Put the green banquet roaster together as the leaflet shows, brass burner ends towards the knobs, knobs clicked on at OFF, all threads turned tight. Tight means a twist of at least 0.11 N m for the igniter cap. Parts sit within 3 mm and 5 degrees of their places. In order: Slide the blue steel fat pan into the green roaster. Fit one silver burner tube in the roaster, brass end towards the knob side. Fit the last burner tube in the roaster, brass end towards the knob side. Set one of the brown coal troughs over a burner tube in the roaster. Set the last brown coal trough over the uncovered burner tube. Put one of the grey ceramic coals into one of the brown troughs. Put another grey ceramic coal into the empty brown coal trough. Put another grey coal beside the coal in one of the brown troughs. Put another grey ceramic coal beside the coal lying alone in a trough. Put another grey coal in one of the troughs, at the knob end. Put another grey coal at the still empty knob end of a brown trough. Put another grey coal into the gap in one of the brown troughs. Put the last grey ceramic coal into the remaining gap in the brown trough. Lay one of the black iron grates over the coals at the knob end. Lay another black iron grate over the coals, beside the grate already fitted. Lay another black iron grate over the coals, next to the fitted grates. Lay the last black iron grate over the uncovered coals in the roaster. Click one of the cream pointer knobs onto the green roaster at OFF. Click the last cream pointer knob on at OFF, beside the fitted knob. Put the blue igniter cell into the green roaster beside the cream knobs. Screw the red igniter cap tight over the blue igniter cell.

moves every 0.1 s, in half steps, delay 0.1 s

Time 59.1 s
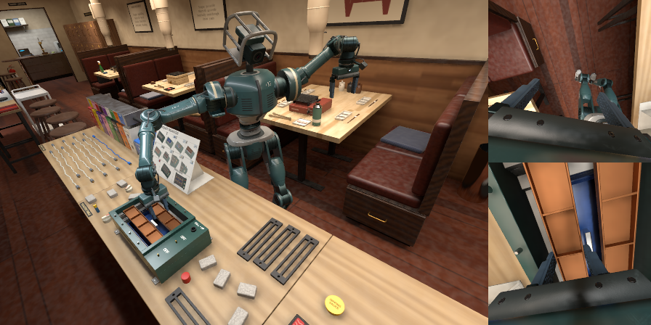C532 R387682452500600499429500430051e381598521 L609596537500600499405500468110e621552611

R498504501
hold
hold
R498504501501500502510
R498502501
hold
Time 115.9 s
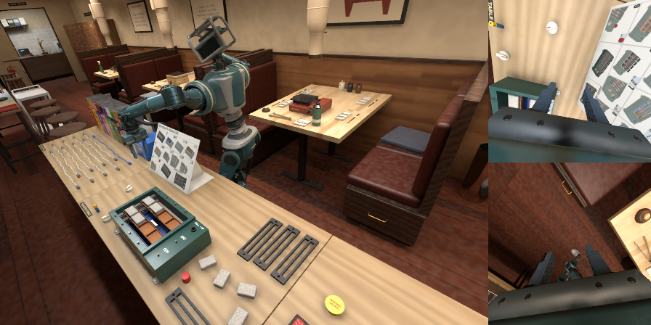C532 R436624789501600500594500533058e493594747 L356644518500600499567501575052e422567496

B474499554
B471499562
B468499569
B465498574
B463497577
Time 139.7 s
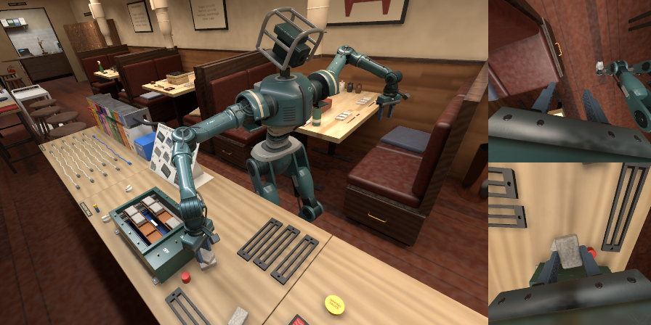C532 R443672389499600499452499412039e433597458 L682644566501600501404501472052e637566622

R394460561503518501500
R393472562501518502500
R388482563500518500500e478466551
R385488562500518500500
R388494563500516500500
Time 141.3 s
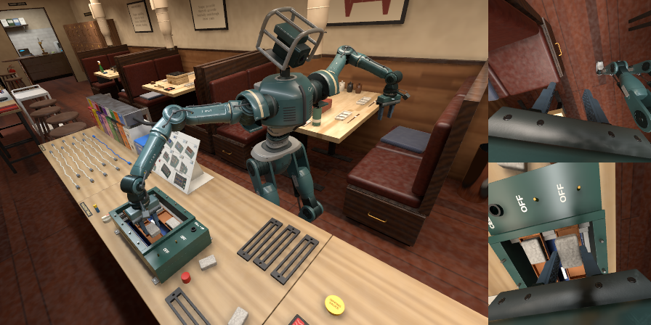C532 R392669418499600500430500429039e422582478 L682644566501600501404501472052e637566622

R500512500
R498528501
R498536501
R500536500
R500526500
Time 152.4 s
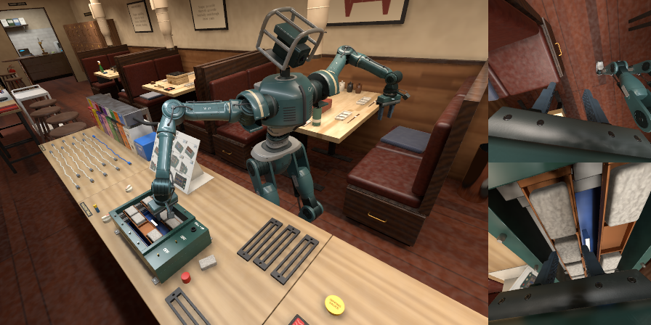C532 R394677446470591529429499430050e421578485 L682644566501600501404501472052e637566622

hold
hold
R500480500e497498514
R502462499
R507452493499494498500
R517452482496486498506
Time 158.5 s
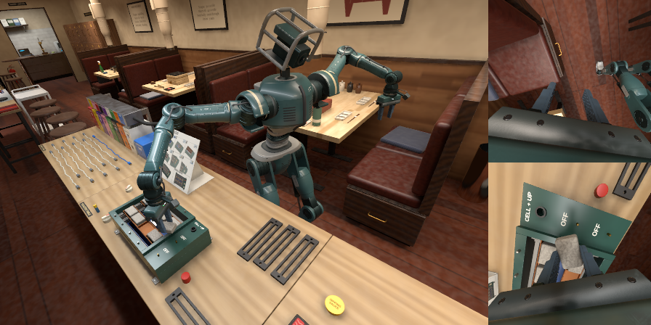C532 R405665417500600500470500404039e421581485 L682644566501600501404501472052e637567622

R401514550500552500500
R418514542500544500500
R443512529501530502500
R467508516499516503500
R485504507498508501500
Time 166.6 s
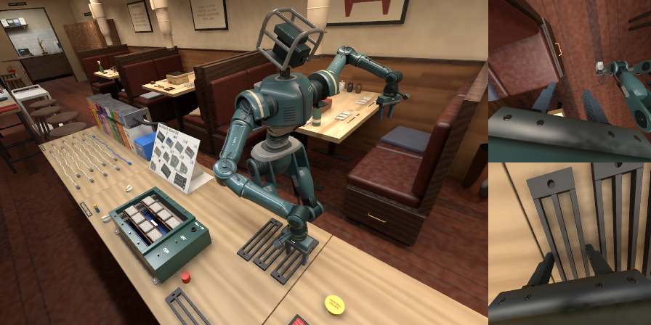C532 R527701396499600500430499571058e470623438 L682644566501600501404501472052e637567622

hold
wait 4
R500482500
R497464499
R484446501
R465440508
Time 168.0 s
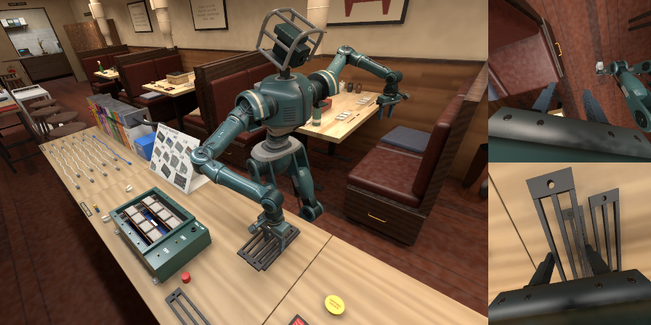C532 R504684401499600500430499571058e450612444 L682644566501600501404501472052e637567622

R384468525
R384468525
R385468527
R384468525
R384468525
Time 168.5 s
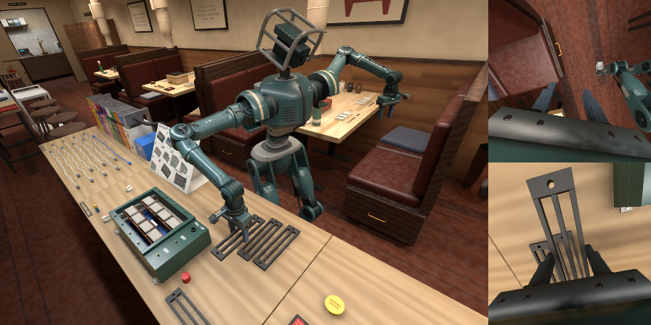C532 R473676409499600500430500571058e431595460 L682644566501600501404501472052e637567622

R382470526
R384470525e477450561
R382472526
R382476526
R379482526
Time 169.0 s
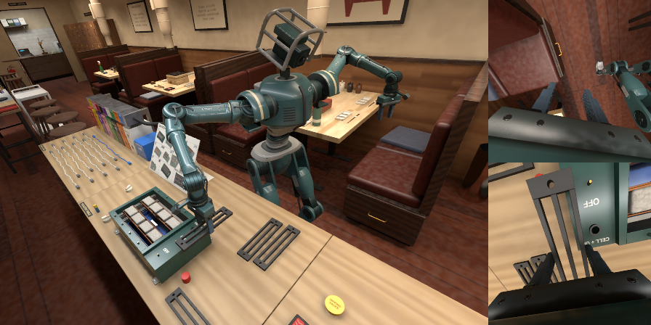C532 R441669416500600500430500571058e423579477 L682644566501600501404501472052e637567622

R381486525
R382488526
R385490527e493500526
R401492522499498503500
R423496517
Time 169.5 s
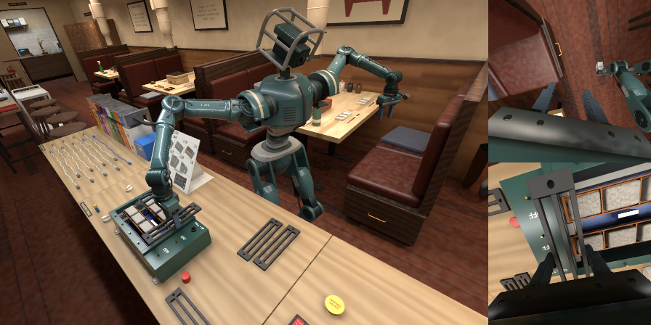C532 R410666423500600500430500571058e422575486 L682644566501600501404501472052e637566622

R450496510
R471496506
R488496503
R494496501
R498496501
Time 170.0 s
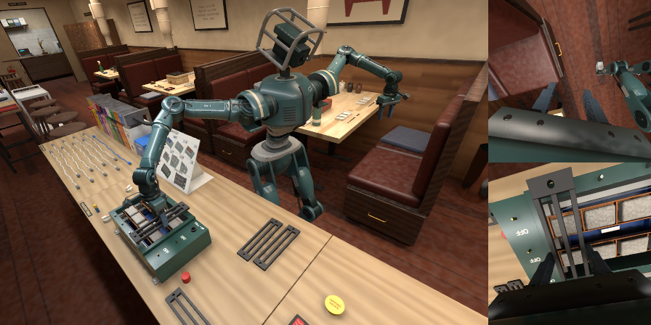C532 R400666425499600500429499570058e421576487 L682644566501600501404501472052e637566622

hold
hold
hold
R500496500
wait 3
R501508502
R503520501
R502526499
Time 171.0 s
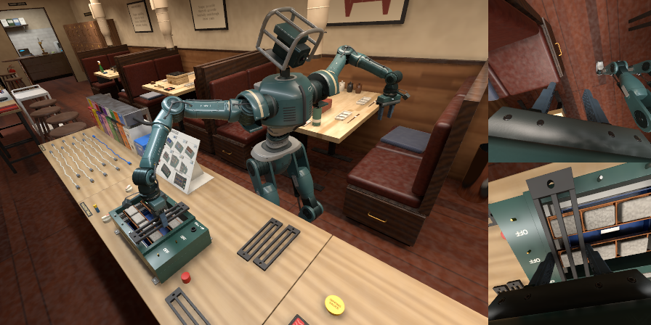C532 R400667425499600500429499570058e421576487 L682644566501600501404501472052e637566622

R502524499
R501516502
R500510500
hold
R500500500
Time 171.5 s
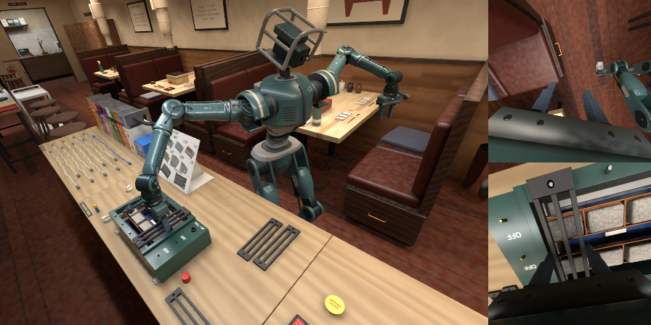C532 R400674425499600500429499570058e421578484 L682644566501600501404501472052e637566622

hold
hold
R501502502500500500510
R501500502499500498507
hold
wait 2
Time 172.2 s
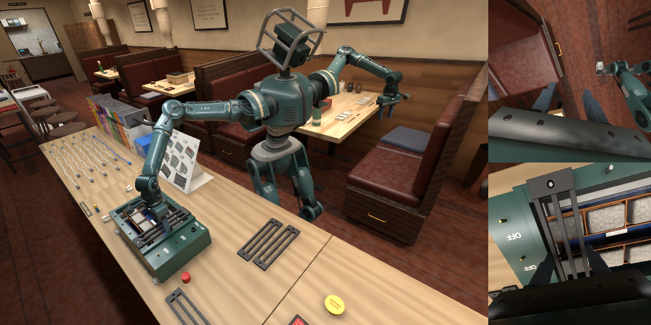C532 R400674425499600500429499570058e421579484 L682644566501600501404501472052e637566622

hold
hold
hold
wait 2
R500482500
R502464499501500502503
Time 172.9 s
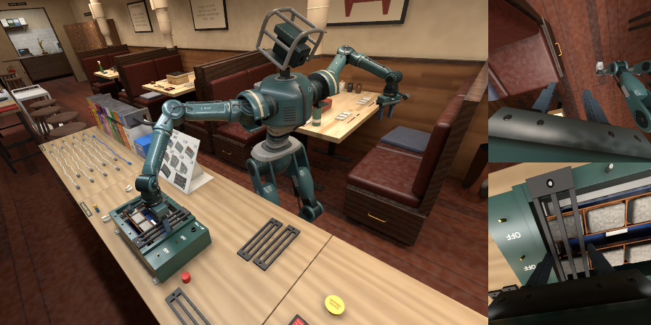C532 R400674425499600500429500570065e421579484 L682644566501600501404501472052e637566622

R516456499
R537460498500500500500e499482524
R570474499
R602490498
R621502498500498500500
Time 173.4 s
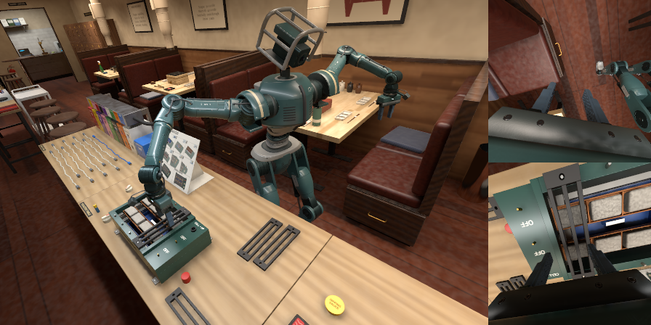C532 R408664425499600500429499571068e421574489 L682644566501600501404501472052e637566622

R626510497
R627516496e504508476
R626522497
R626526497
R624528498501498497500
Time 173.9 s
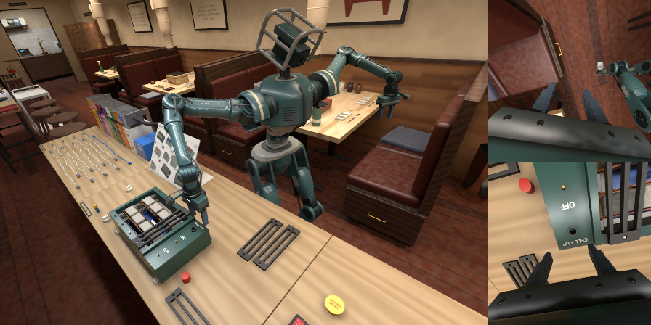C532 R441668424498600500428499570068e423573484 L682644566501600501404501472052e637567622

R624528498
R623528497500498500500
R623528497
R621526498
R608524499
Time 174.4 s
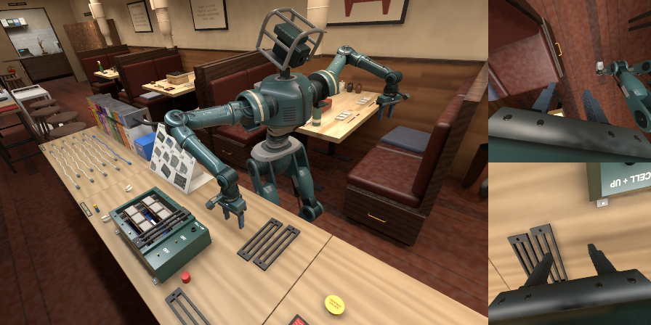C532 R475675423498600500427499568068e427586468 L682644566501600501404501472052e637567622

R591520498
R562514497
R535508499
R514504500
R507502500
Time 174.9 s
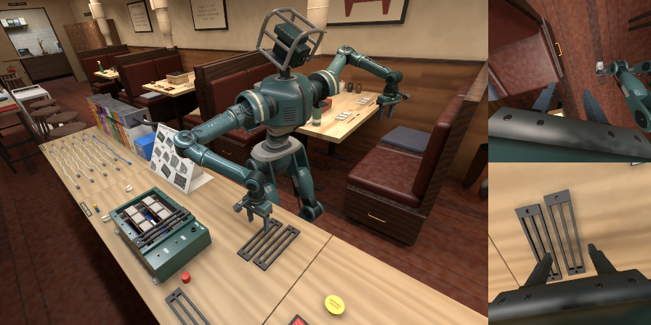C532 R496680422498600500427499569068e434601456 L682644566501600501404501472052e637567622

hold
R502500499
hold
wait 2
R500514500500498500500
R500532500
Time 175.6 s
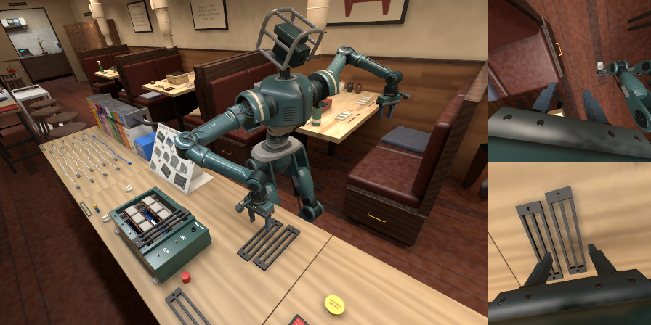C532 R497680422499600500427499569068e435601456 L682644566501600501404501472052e637567622

R499556503
R498572501
R500568500e516522488
R500552500
R502532499
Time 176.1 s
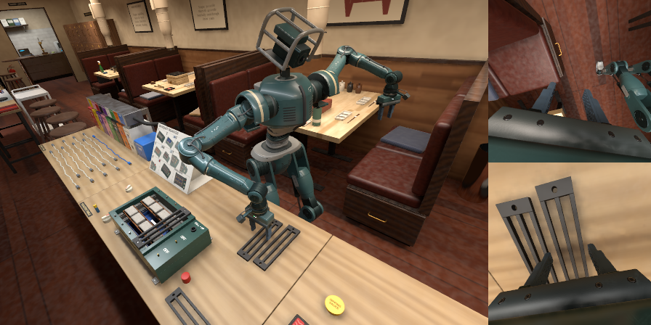C532 R496695422499600500427499568068e438607454 L682644566501600501404501472052e637566622

R499520503
R499510498
R499504498
hold
R500500500500498500481
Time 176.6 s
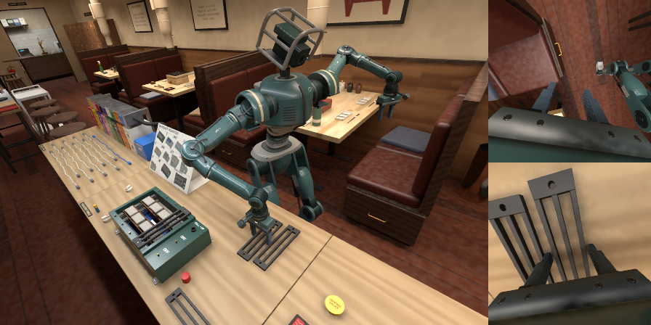C532 R496700422499600500427499568068e439609453 L682644566501600501404501472052e637566622

R500500500
hold
hold
hold
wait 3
R500480500
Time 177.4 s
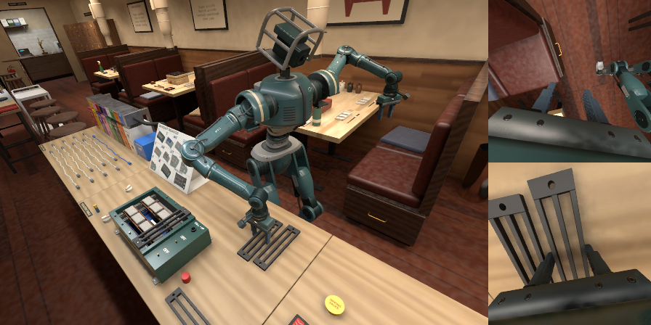C532 R496700422499600500426499567058e439609453 L682644566501600501404501472052e637566622

R498460501
R481438500
R459426507
R426424510500502500500
R402430514
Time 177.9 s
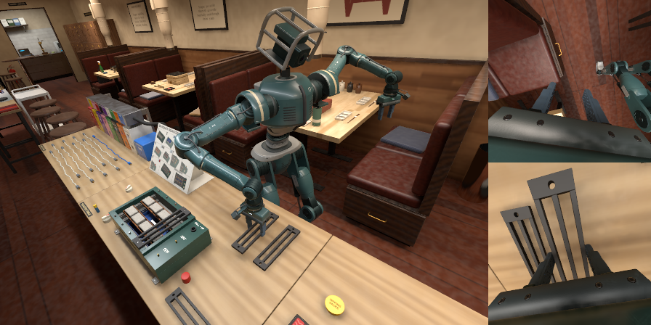C532 R490687423499600500426499567058e434601456 L682644566501600501404501472052e637566622

R389434515
R387436516
R385444515500502500500e477420580
R383454516e485434578
R377466515e491448569
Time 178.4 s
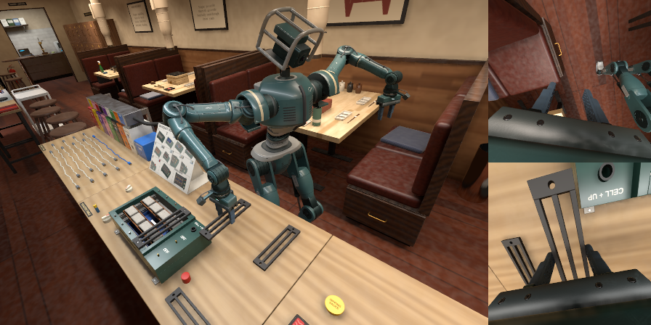C532 R461671427500600500427500568058e424577476 L682644566501600501404501472052e637566622

R374476517499502503500e495460560
R372484518e497474552
R374488517500502500500
R372490518
R372494518
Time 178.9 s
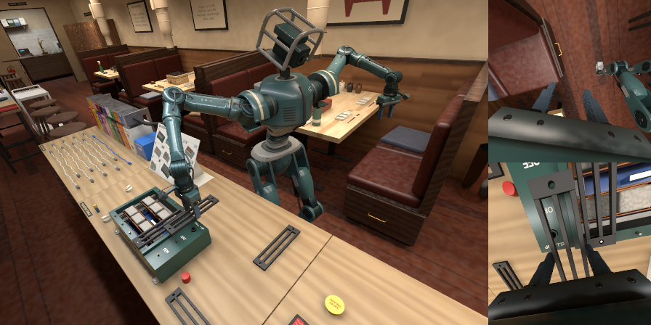C532 R427666432500600500428500570058e422568492 L682644566501600501404501472052e637567622

R374496517499500503500
R376496516499502503500e490524511
R387496516e490528506
R405496514e493524497
R437496509e496518493
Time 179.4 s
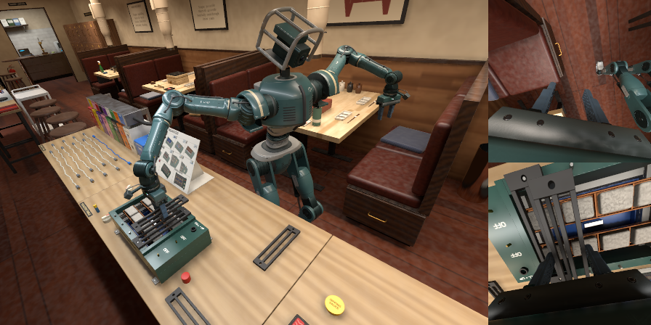C532 R394666437500600500429500570058e420572496 L682644566501600501404501472052e637566622

R465496505
R482496502
R491496501
hold
hold
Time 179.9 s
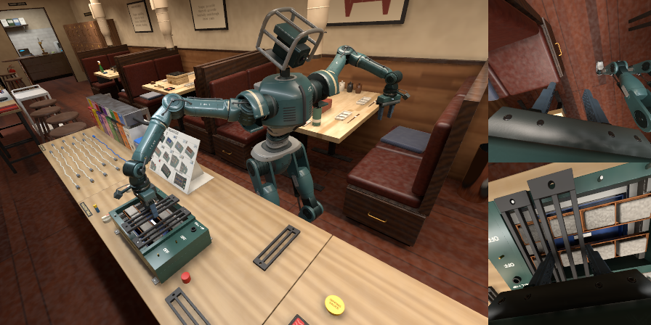C532 R386666438499600500429499570058e420575495 L682644566501600501404501472052e637566622

R501496502
hold
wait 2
R500508500
R500520500
R502526499
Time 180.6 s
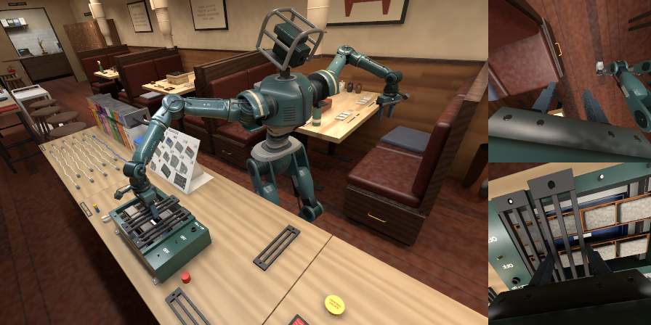C532 R386668438499600500429499570058e420576495 L682644566501600501404501472052e637566622

R500524500499500503500
R500516500
R500510500
R500504500
hold
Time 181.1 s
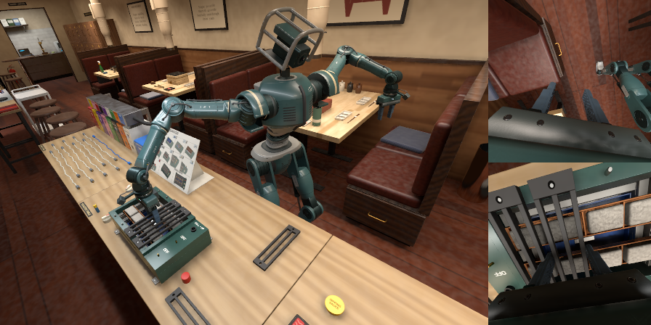C532 R386674438498600500429499570058e420578492 L682644566501600501404501472052e637566622

hold
R500500500500500500510
R500500500500500500507
hold
hold
hold
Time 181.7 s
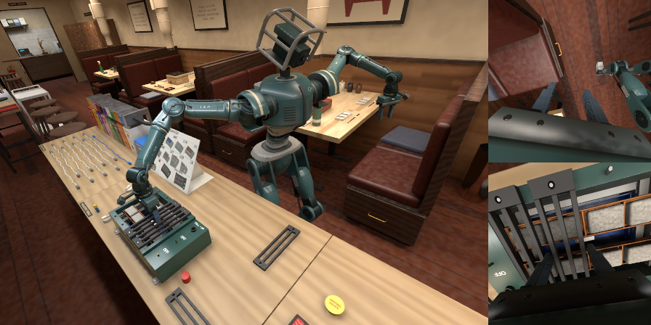C532 R386674438499600500429499570065e420578492 L682644566501600501404501472052e637566622

hold
R500482500
R504462500500500500511
R518454498
R540460492
R575474484e506472513
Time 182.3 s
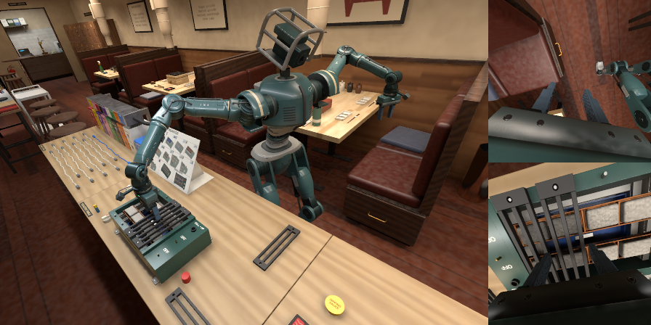C532 R388667438498600500429499570075e420575494 L682644566501600501404501472052e637566622

R606490477e507474507
R621500474e507478493
R625504474e507484481
R628506475e506492472
R629508472e506502464
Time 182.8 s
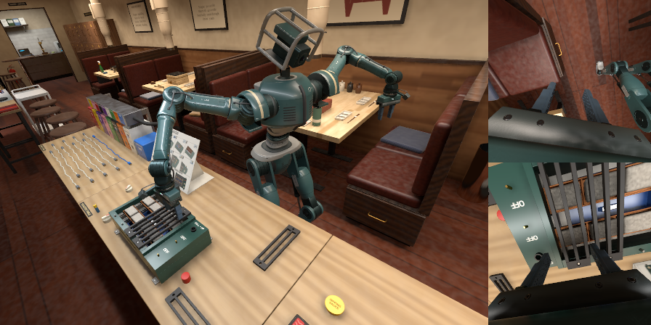C532 R415664432498600500429498570076e422568494 L682644566501600501404501472052e637566622

R627514473e504514457
R625518474
R625520474
R625522474
R625524474
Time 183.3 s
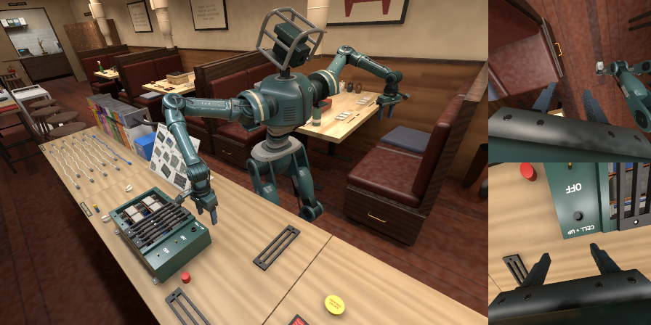C532 R449668424498600500429499570076e423573481 L682644566501600501404501472052e637566622

R624522472
R623522475
R623524475
R624524472
R622522473
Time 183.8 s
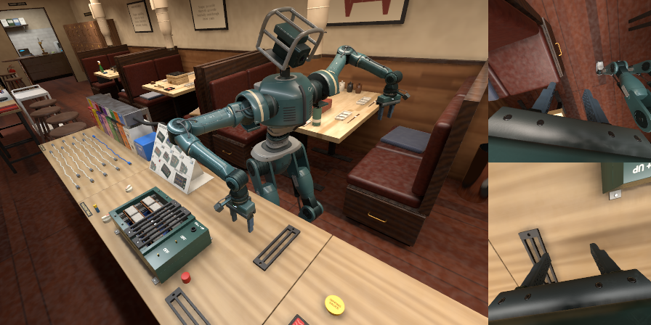C532 R483675417498600500429499570076e430593462 L682644566501600501404501472052e637566622

R612520475
R596518480e564558451
R567512487e547532466
R538506493
R518504496
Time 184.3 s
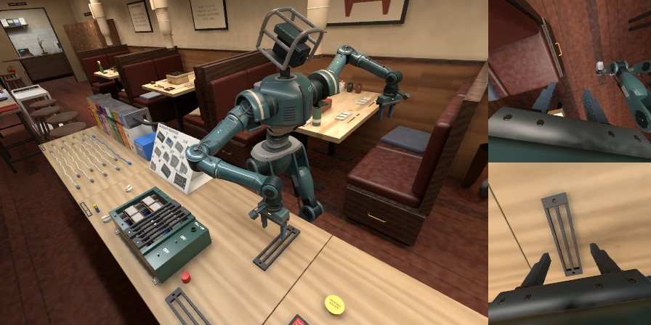C532 R510680411498600500429499570076e446611447 L682644566501600501404501472052e637566622

R509502499
R504502500
hold
hold
hold
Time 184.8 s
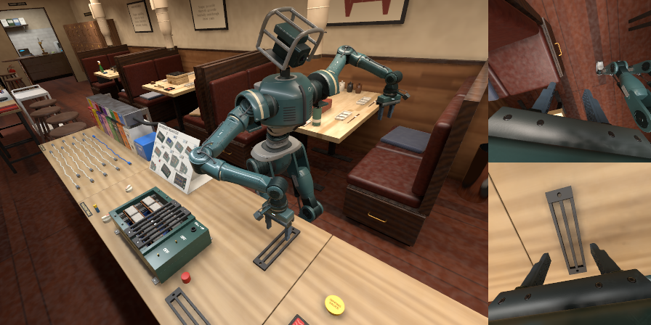C532 R513680411498600500429499570076e449613445 L682644566501600501404501472052e637566622

hold
R500514500
R500532500500502500500
R500556500
R498572501
R498568501502500499500
